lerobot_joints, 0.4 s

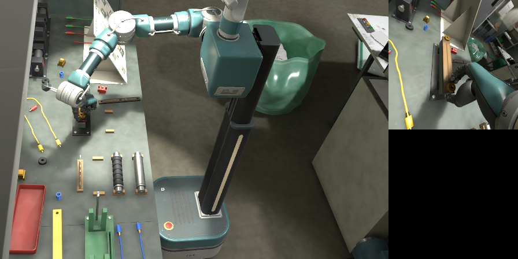R joints 87 0 -111 57 -84 107 -5, 548 -4 96, -1 0 -100, -48 -88 0, 33, tips 15 23 124, 23 71 125, 6 71 125, -10 40 66, -22 40 59. Torso joints 744. Base. Camera 574 1259 1389, -25 -65 -72, -97 18 18
{"j1.pos": 86.6, "j2.pos": 0.0, "j3.pos": -111.1, "j4.pos": 57.3, "j5.pos": -84.1, "j6.pos": 107.4, "j7.pos": -5.0, "grip.pos": 34, "thumb_x.pos": 15.2, "thumb_y.pos": 23.3, "thumb_z.pos": 124.2, "index_x.pos": 23.4, "index_y.pos": 70.9, "index_z.pos": 125.5, "middle_x.pos": 6.5, "middle_y.pos": 71.1, "middle_z.pos": 125.0, "ring_x.pos": -9.7, "ring_y.pos": 40.3, "ring_z.pos": 66.2, "little_x.pos": -21.7, "little_y.pos": 39.6, "little_z.pos": 59.3, "t1.pos": 744.1, "forward.pos": 0.0, "left.pos": 0.0, "turn_left.pos": 0.0}

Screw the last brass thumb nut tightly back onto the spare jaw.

{"j1.pos": 94.2, "j2.pos": 6.4, "j3.pos": -118.9, "j4.pos": 85.4, "j5.pos": -104.9, "j6.pos": 92.6, "j7.pos": -33.5, "grip.pos": 34, "thumb_x.pos": 15.0, "thumb_y.pos": 23.8, "thumb_z.pos": 124.2, "index_x.pos": 23.8, "index_y.pos": 70.6, "index_z.pos": 125.5, "middle_x.pos": 6.5, "middle_y.pos": 71.5, "middle_z.pos": 125.5, "ring_x.pos": -9.7, "ring_y.pos": 40.5, "ring_z.pos": 66.2, "little_x.pos": -20.7, "little_y.pos": 38.6, "little_z.pos": 59.3, "t1.pos": 744.2, "forward.pos": 0.0, "left.pos": 0.0, "turn_left.pos": 0.0}
